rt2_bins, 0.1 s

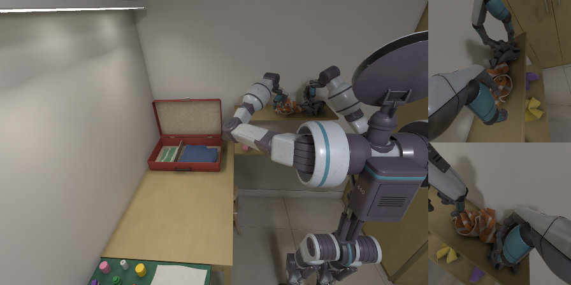R 787 -45 479, 10 1 -100, 99 12 10, 37, tips 22 29 153, 30 87 155, 5 87 155. L 795 156 432, 14 10 -98, -56 83 0, 25, tips 21 -27 153, 22 -89 155, 9 -54 93. Base. Camera -593 490 1056, 82 9 -56, 7 -100 -6

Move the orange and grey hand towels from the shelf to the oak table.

0 128 128 128 128 128 128 176 128 128 128 128 128 128 128 128 128 128 127 128 128 127 125 207 128 126 128 128 131 128 128 128 128 128 128 128
